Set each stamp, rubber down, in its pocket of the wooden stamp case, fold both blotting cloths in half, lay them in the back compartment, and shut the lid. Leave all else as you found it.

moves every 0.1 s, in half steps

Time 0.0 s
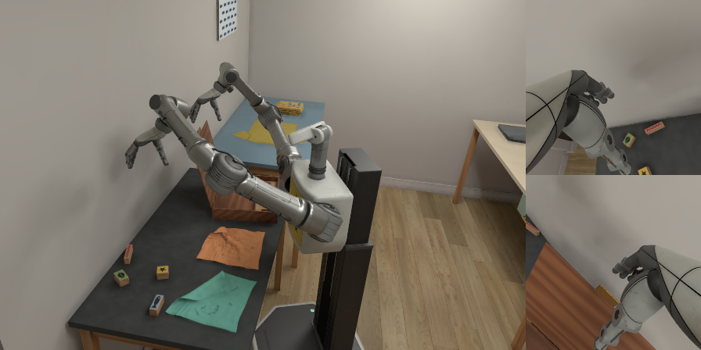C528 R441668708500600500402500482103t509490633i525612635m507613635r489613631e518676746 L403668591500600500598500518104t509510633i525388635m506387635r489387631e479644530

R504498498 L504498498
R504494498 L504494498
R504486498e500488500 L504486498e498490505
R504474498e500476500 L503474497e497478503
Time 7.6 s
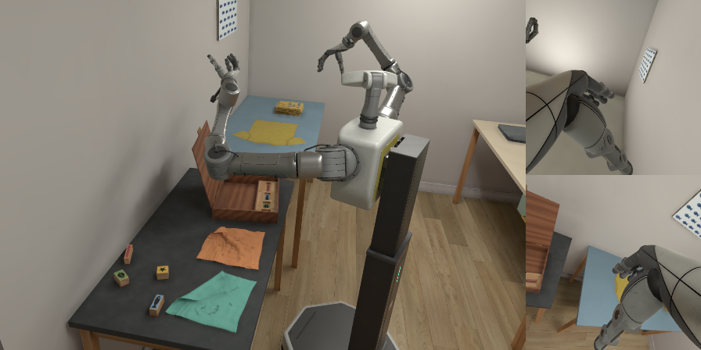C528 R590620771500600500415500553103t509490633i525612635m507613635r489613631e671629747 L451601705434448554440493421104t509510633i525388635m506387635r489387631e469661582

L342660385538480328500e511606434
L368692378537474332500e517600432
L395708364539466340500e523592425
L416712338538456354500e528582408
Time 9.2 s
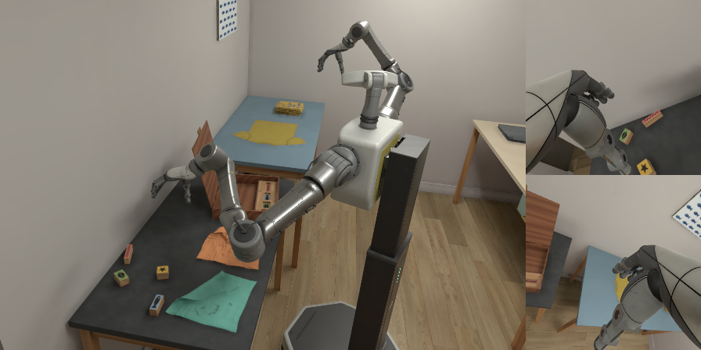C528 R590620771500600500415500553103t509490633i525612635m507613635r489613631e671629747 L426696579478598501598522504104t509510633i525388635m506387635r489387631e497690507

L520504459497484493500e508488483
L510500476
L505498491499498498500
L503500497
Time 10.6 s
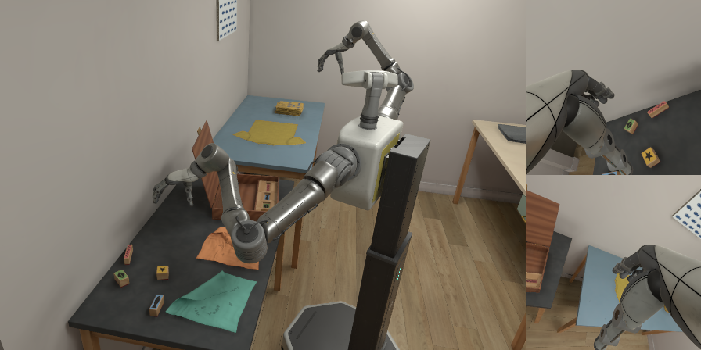C528 R590620771500600500415500553103t509490633i525612635m507613635r489613631e671629747 L428696574481598498598519509104t509510633i525388635m506387635r489387631e499688504

L481524506t501493501i500507501m500507500r500507500
L471536508499498498500t502490500i500510500m500510500r500510500
L463544509t502490500i500510500m500511500r500511500
L457552512501500497500t502490500i500510500m500511500r500511500
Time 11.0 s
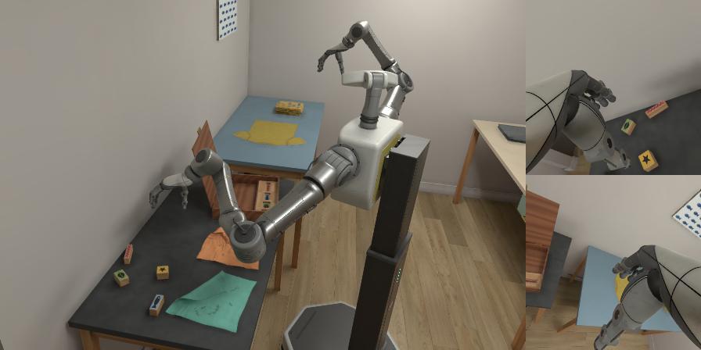C528 R590620771500600500415500553103t509490633i525612635m507613635r489613631e671629747 L422703576482598498598518510085t510500634i525399636m506397635r489397631e497691507

L453556513t502490500i500510500m500511500r500511500
L452558514t502490500i500510500m500511500r500511500
L451560512500500500500t502490500i500510500m500511500r500511500
L451560512t502490500i500510500m500511500r500511500
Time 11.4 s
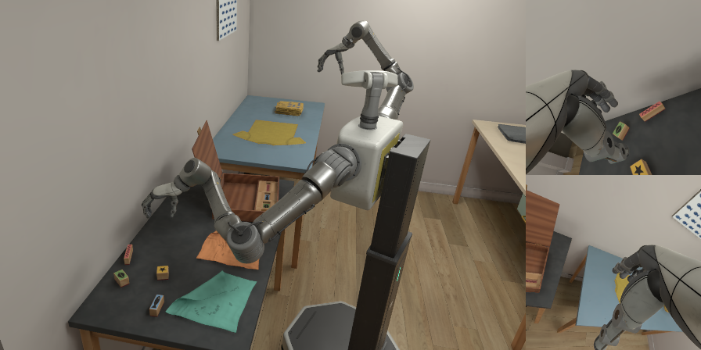C528 R589620771500600500415500553103t509490633i525612635m507613635r489613631e671629747 L412716579484599498598516509060t512488634i525411636m506411635r489411631e496696514

L452560514502500499500t502490500i500510500m500511500r500511500
L452560514501500497500t501492500i500505499m500505500r500505500e485516537
L450560515t500498500i500505500m500504500r500504500e484514539
L449558513500500500500t500498500i500503500
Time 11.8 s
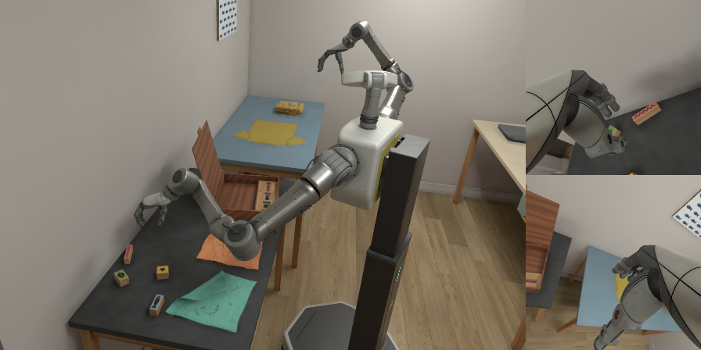C528 R589620771500600500415500553103t509490633i525612635m507613635r489613631e671629747 L401729583486599498599514509042t514478634i525420635m506420635r489420631e493700521

L451560512502500499500t500498500
L451560512t501488498i500507499m500504499
L450560510t500499500i500500499m500501500
L450558506500500500500i500499500
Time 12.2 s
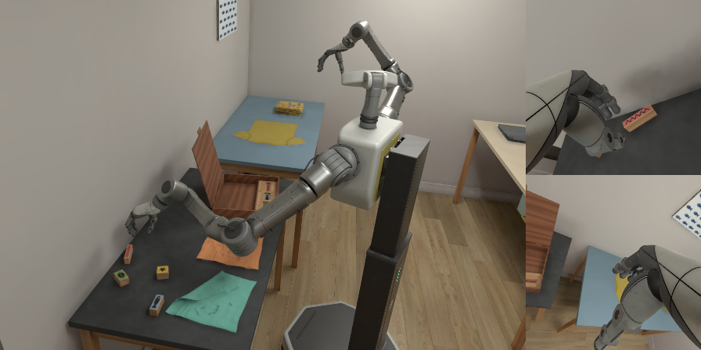C528 R589620771500600500415500553103t509490633i525612635m507613635r489613631e671629747 L392740586488599499599512509032t515472633i525425635m506424635r489422631e490703531

L453556502t499505501
L459550500m500499500
L464546498
L470536495
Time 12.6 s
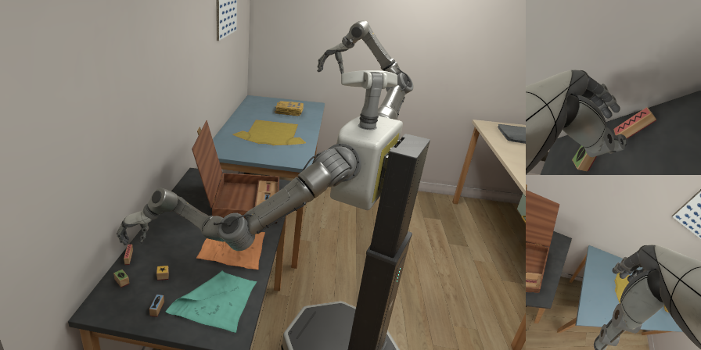C528 R589620771500600500415500553103t509490633i525612635m507613635r489613631e671629747 L382753586489599498599512509038t514476634i525422635m506423635r489422631e487705540

L477528497
L488514497
hold
hold
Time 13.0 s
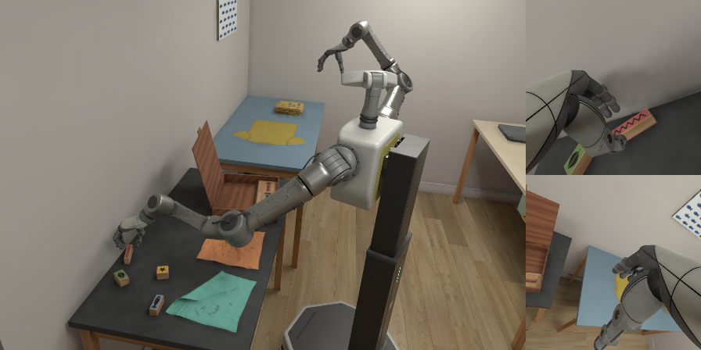C528 R589620771500600500415500553103t509490633i525612635m507613635r489613631e671629747 L378757586488599498599512509038t514476634i525422635m506422635r489422631e487705544

L501498497
hold
L497502497508500499500
L494506496514500498500
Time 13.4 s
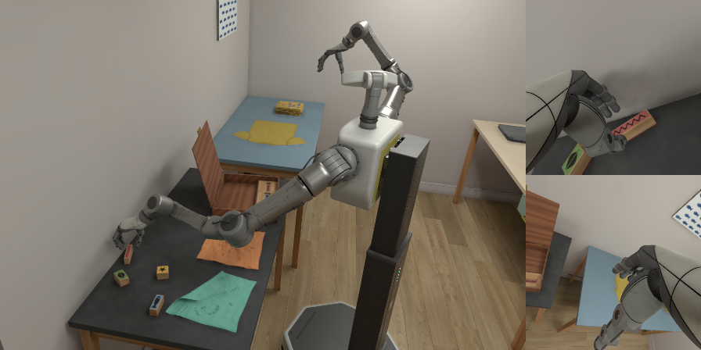C528 R590620771500600500415500553103t509490633i525612635m507613635r489613631e671629747 L378757586489599502599511510038t514476634i525422635m506422635r489422631e487705544

L492510492522500500500
L492514491523500499500t500498500i500502500m500501500r500502500
L493528490519500498500t500497500r500503500
L496540495511500500500t501492499i500505499m500502500
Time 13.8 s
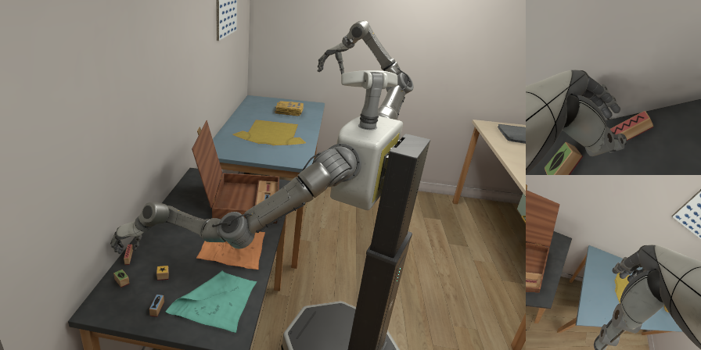C528 R590620771500600500415500553103t509490633i525612635m507613635r489613631e671629747 L376761586490598515599509511035t514475634i525424635m506423635r489423631e487706544

L499544498t500499500i500501500m500499500r500501500
L502536499t500495499i500504500m500502500
L502520499t500503500i500499500m500501500
L503506497i500499500
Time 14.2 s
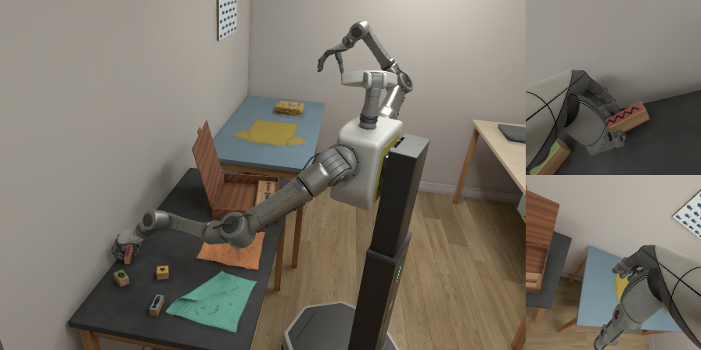C528 R589620771500600500415500553103t509490633i525612635m507613635r489613631e671629747 L376768586490598516599509511030t515472634i525427635m506425635r489424631e488708547

hold
Lt500500501i500501500m500501500r500502500
Lt500497500i500504500m500505500r500505500
hold
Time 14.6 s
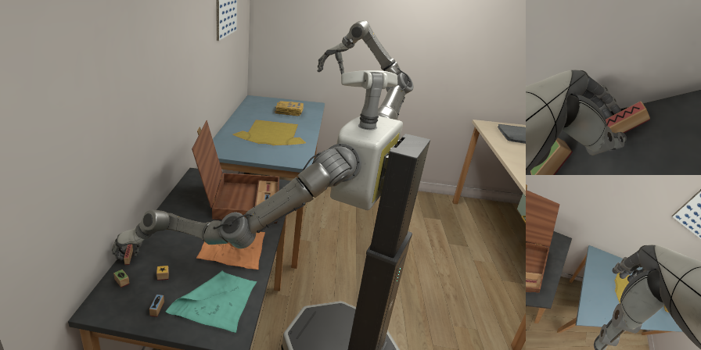C528 R590620771500600500415500553103t509490633i525612635m507613635r489613631e671629747 L376768586489598516599509511028t515472634i525428635m506427635r489427631e488708547

Lt501495500i500504500m500505500r500505500
Li500504500m500505500r500505500
Li500504500m500505500r500505500
Lt501497500i500504500m500505500r500505500
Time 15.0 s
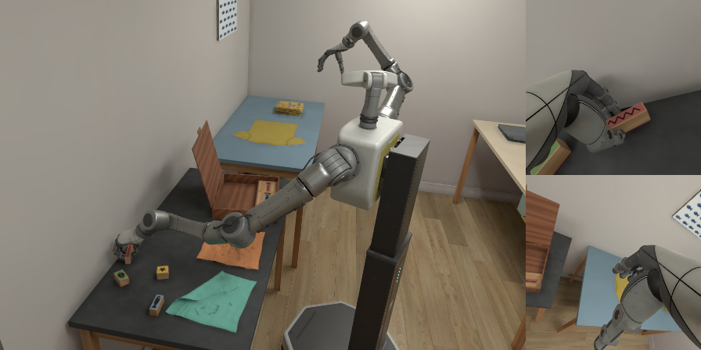C528 R590620771500600500415500553103t509490633i525612635m507613635r489613631e671629747 L376768586489598516599509511019t515468634i525432635m506433635r489433631e488708547

Lt501496500i500505500m500505500r500505500
Lt500499500m501500500r500505500
Li500501500m500501500r500502500
Lt501492498i499503499m500502499
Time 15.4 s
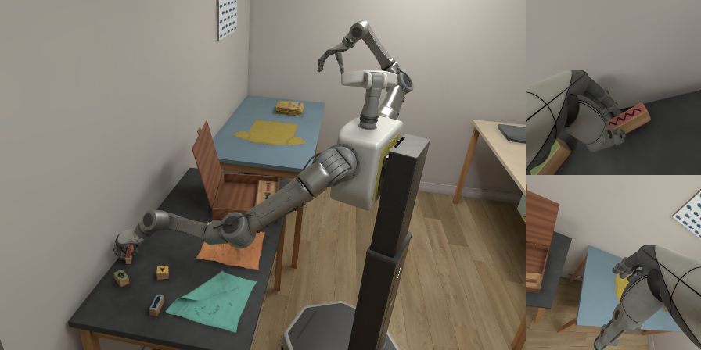C528 R590620771500600500415500553103t509490633i525612635m507613635r489613631e671629747 L376768586489598516599509511018t515468635i525435636m507435636r489436632e488708547

Lt502485496i499506498m499504499r500502499
Lt502481494i499508497m500505498r500503499
Lt502483495
Lt501483495i499510497m500506498
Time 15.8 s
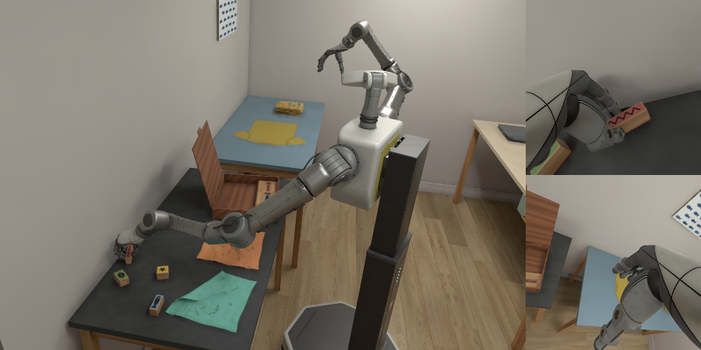C528 R589620771500600500415500553103t509490633i525612635m507613635r489613631e671629747 L376768586489598516599509511015t516466634i525435635m507435635r489436632e488708547

Lt501483495r500504499
Lt501483495
L502494499t501483495i499509497
L502474499t501482495e493486488
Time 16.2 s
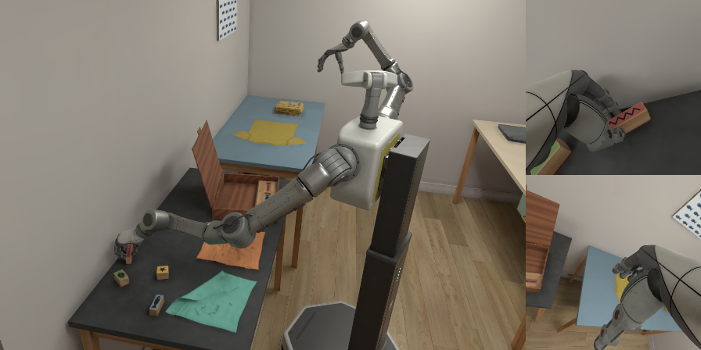C528 R589620771500600500415500553103t509490633i525612635m507613635r489613631e671629747 L376768586489598516599509511014t516466634i525435635m507436636r489437632e488708547

L502448499t501482495e492480477
L506418499t501482495
L518404507502502499500t501482494
L547418524t501482494
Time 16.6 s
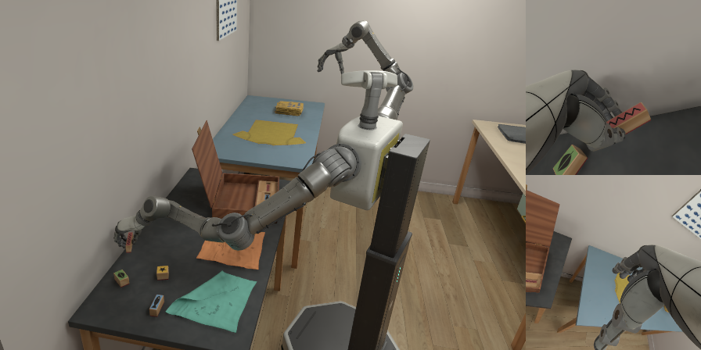C528 R589620771500600500415500553103t509490633i525612635m507613635r489613631e671629747 L378751587489598517599509511014t516466634i525435635m507436636r489437632e487704539

L578448541t501482494
L595476551500504500500t501482495
L601492555t501482495e531526476
L604500556501504497500t501482495e530528483
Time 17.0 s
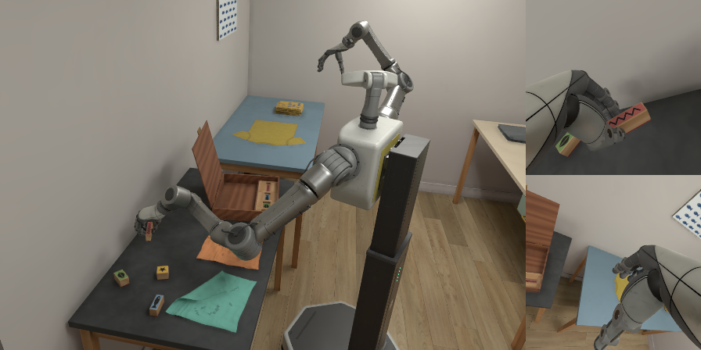C528 R590620771500600500415500553103t509490633i525612635m507613635r489613631e671629747 L398747598489598517599510509014t516466635i525435635m507436636r489437632e494709531

L602500556t501482494e527530493
L602500556501504497500t501482494e526532500
L604500556t501482494e527532506
L604500556499504498500t501482494e526532511
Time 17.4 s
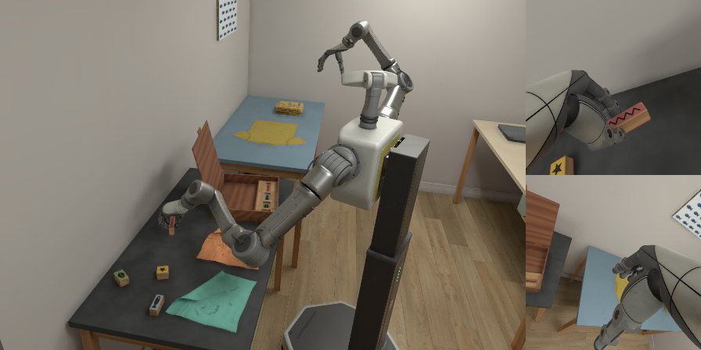C528 R590620771500600500415500553103t509490633i525612635m507613635r489613631e671629747 L419747609489598517599509507014t516466634i525435635m507436636r489437632e500715530

L604500556t501482495e525534518
L602500556499504498500t501482495e523534523
L602500556t501482495e523534527
L602500556502504499500t501482494e522534532
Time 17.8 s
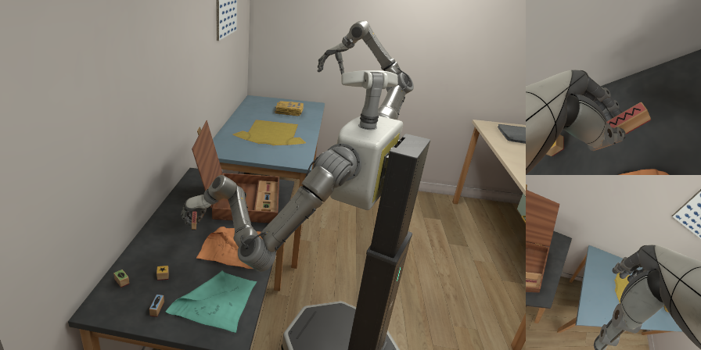C528 R590620771500600500415500553103t509490633i525612635m507613635r489613631e671629747 L437747619490598517599509505014t516466635i525435635m507436636r489437632e505722534

L603500558t501482494e523534538
L601500559499504498500t501482494e520534546
L599498560t501482494e519532555
L595500566499504498500t501482494e518532564
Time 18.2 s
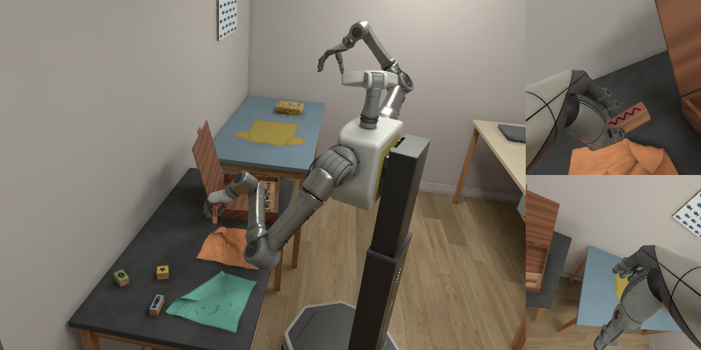C528 R590620771500600500415500553103t509490633i525612635m507613635r489613631e671629747 L461746633490598517599509503014t516466634i525435635m507436636r489437632e510729542

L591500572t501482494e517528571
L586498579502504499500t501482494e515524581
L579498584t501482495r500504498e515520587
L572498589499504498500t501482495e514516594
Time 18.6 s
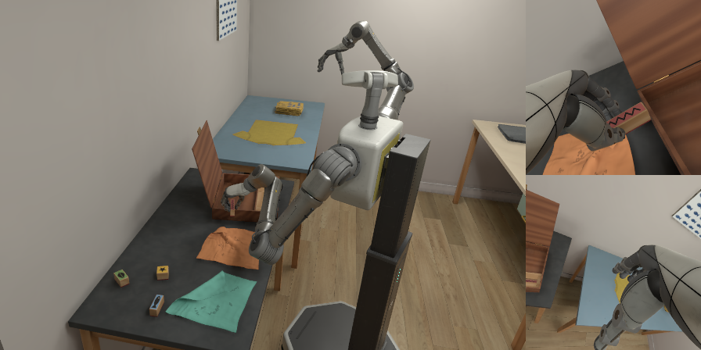C528 R590620771500600500415500553103t509490633i525612635m507613635r489613631e671628747 L478746650490598518600509501014t516466634i525436635m507436636r489437632e514734557

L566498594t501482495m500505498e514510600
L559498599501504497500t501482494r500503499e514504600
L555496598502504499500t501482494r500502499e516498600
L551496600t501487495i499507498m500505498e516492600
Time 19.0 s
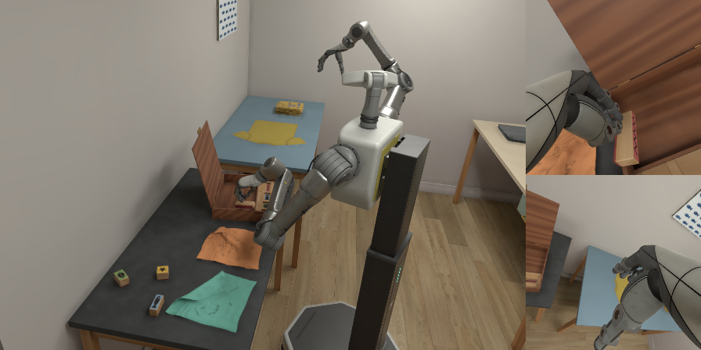C528 R590620771500600500415500553103t509490633i525612635m507613635r489613631e671628747 L490746670491598517600509499000t518453630i524442633m507441634r489440630e517735578

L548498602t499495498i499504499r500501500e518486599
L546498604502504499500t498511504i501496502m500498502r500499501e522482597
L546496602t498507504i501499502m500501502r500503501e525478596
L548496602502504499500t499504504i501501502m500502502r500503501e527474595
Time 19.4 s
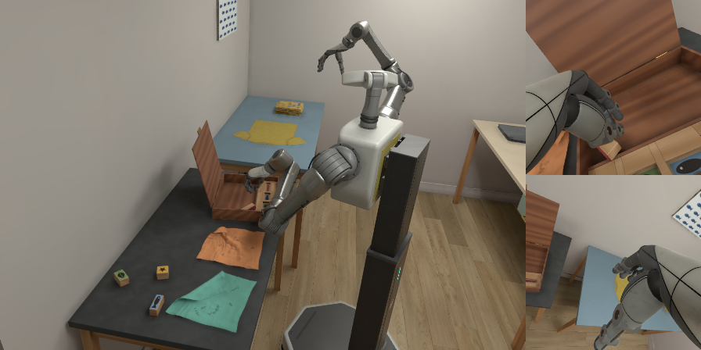C528 R590620771500600500415500553103t509490633i525612635m507613635r489613631e671628747 L499746690492598518600509497003t517459633i525440635m507441635r489440631e522732598

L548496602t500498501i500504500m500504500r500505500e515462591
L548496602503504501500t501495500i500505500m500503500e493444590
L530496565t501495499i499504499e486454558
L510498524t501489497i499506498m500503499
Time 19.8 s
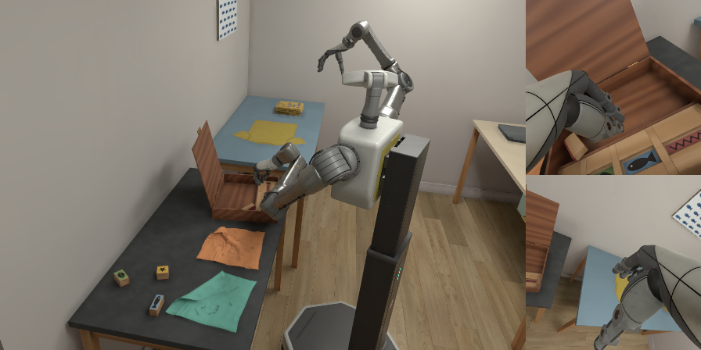C528 R590620772500600500415500553103t509490633i525612635m507613635r489613631e671628747 L508746710491598518599510495000t517456634i525444636m507445635r489445631e522723615

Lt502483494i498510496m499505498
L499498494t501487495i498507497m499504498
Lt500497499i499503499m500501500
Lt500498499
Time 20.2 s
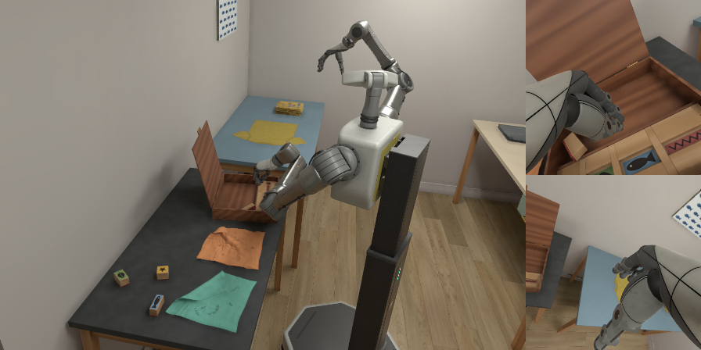C528 R590620771500600500415500553103t509490633i525612635m507613635r489613631e671628747 L508746710492598519599509495000t518454634i525444636m506446635r489445631e522723615

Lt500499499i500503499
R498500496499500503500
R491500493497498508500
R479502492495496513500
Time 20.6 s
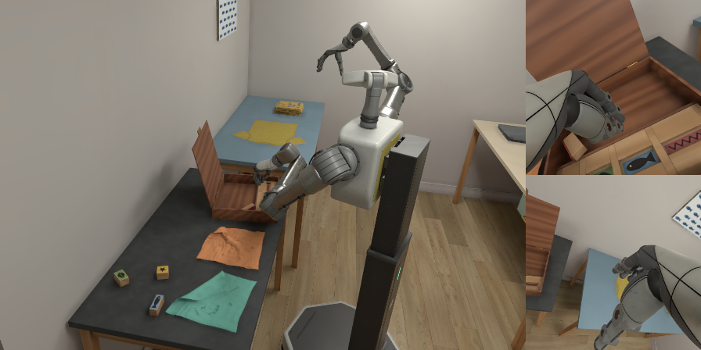C528 R588620771496600498415498552103t509490633i525612635m507613635r489613631e671629748 L508746710492598519599509495000t518455634i526445635m507446635r489445631e522723615

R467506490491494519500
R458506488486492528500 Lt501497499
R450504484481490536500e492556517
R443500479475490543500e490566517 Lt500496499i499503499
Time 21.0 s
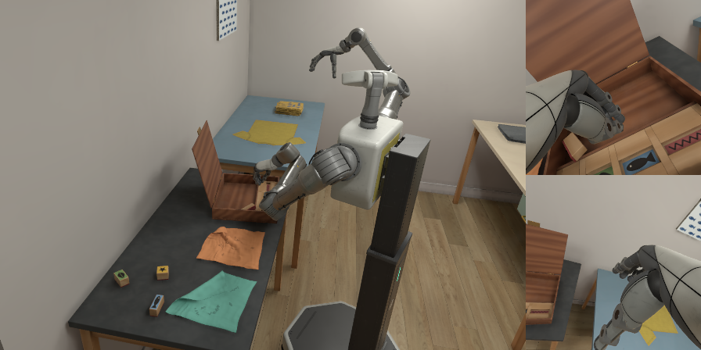C528 R578622768476596487413485548103t509490633i525612635m507613635r489613631e670637750 L508746710492598519599509495000t518455634i526445635m507446635r489445631e522723615

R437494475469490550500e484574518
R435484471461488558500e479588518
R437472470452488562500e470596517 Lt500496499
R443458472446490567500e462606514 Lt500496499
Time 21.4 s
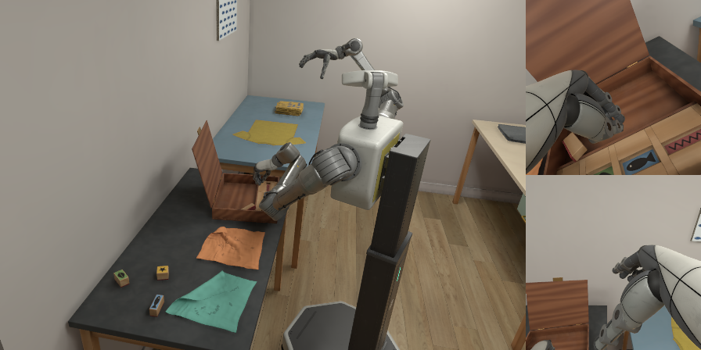C528 R565618763447576463418467548103t509490633i525612635m507613635r489613631e666653754 L508746710492598519599509495000t518455634i525445636m507446635r489445631e522723615

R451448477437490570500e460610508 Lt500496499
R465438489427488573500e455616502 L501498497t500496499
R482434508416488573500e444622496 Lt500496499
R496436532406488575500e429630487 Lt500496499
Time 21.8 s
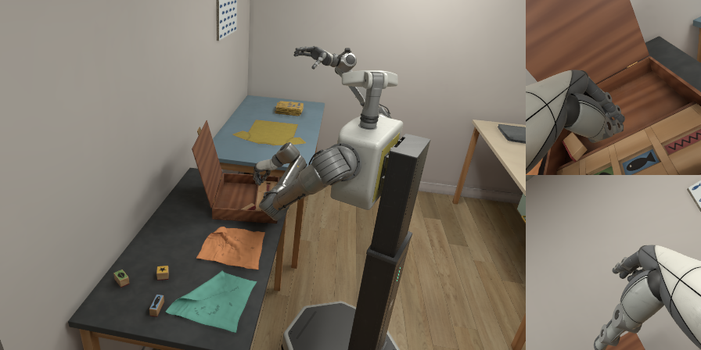C528 R556601761427506432436458565103t509490633i525612635m507613635r489613631e657674754 L508746710492598519599509495000t518455634i525445636m507446635r489445631e522723615

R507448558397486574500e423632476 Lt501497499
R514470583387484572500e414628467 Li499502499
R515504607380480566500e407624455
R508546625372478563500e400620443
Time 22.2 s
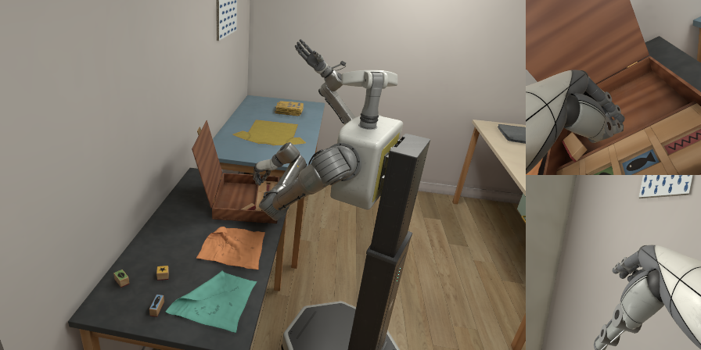C528 R560595782452425454442488580103t509490633i525612635m507613635r489613631e641700748 L508746710492598519599509495000t518455634i525444636m507446635r489445631e522723615

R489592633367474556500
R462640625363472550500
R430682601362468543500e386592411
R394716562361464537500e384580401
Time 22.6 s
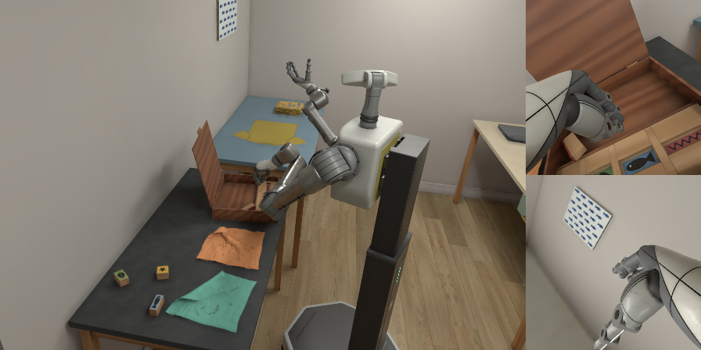C528 R551625810485408535422534554103t509490633i525612635m507613635r489613631e621721733 L508746710492598519599509495000t518455634i525444636m507446635r489445631e522723615

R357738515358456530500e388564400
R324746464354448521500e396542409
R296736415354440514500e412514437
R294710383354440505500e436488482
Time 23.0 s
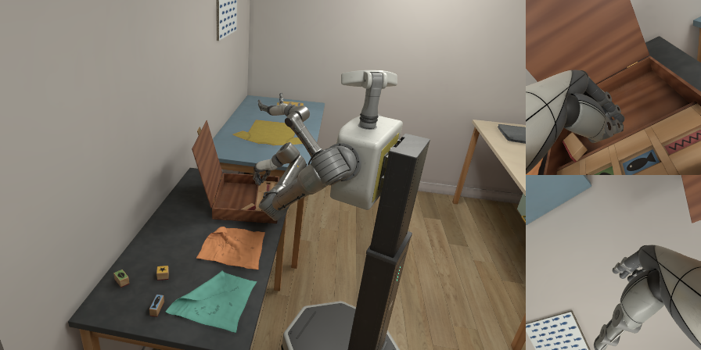C528 R518672806472465589410541488103t509490633i525612635m507613635r489613631e600731715 L508746710492598519599509495000t518455634i525444635m507446635r489445631e522723615

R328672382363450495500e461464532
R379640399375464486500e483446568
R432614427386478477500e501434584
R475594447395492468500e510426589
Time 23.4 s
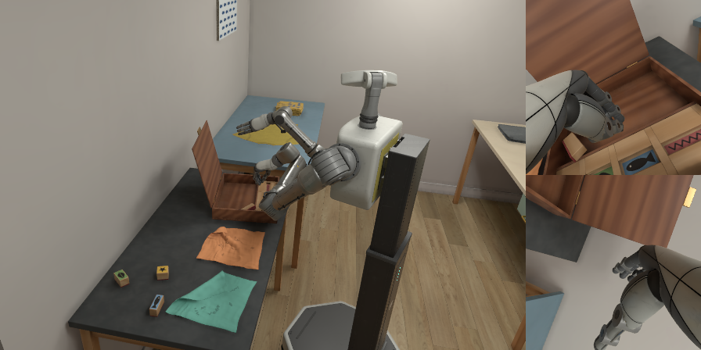C528 R489710783451555568421507438103t509490633i525612635m507613635r489613631e595722723 L508746710492598519599509495000t518455634i525444636m507446635r489445631e522723615

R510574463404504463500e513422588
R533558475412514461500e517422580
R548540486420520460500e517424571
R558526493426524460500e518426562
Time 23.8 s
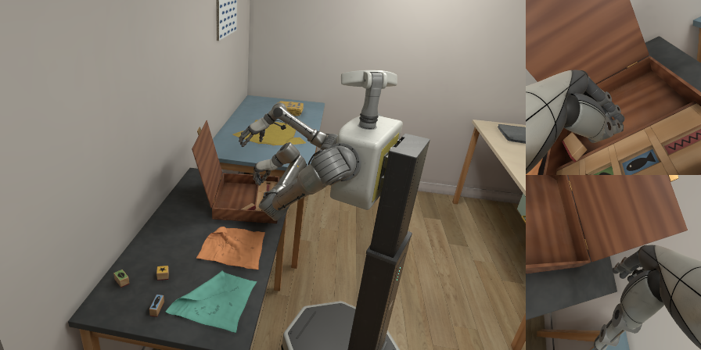C528 R495723776474591531416494445103t509490633i525612635m507613635r489613631e599708739 L508746710492598519599509495000t518455634i525444636m507446635r489445631e522723615

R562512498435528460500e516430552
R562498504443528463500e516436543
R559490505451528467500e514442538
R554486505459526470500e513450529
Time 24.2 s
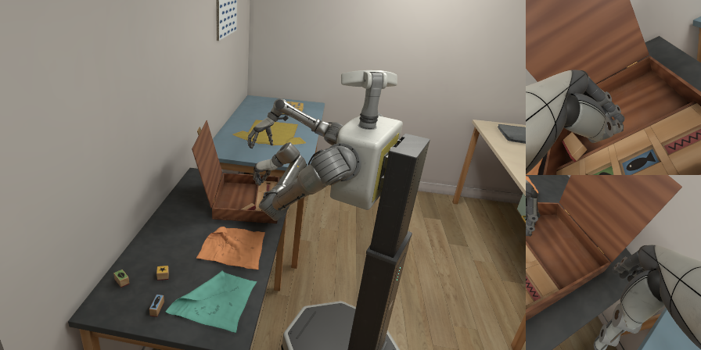C528 R509725774504599488406500467103t509490633i525612635m507613635r489613631e603696748 L508746710492598519599509495000t518455634i525444636m507446635r489445631e522723615

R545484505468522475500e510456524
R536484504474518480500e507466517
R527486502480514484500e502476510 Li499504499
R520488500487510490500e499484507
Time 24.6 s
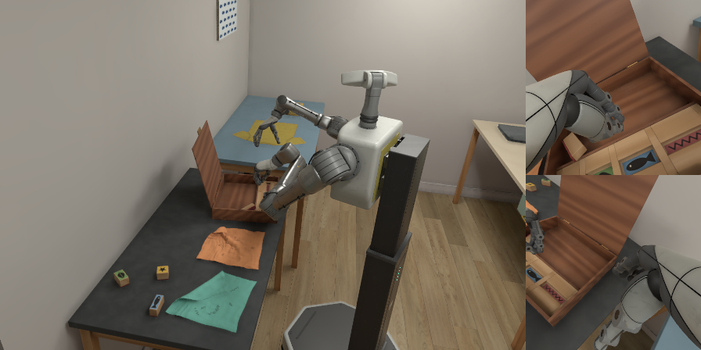C528 R516723774514595471403507477103t509490633i525612635m507613635r489613631e606689752 L508746710492598519599509495000t518455634i525444636m507446635r489445631e522723615

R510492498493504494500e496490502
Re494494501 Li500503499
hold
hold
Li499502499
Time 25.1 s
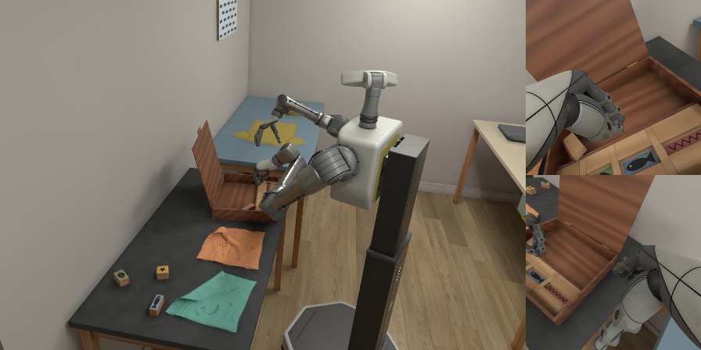C528 R517722774516593468403509478103t509490633i525612635m507613635r489613631e607688753 L508746710492598519599509495000t518455634i525444636m507446635r489445631e522723615

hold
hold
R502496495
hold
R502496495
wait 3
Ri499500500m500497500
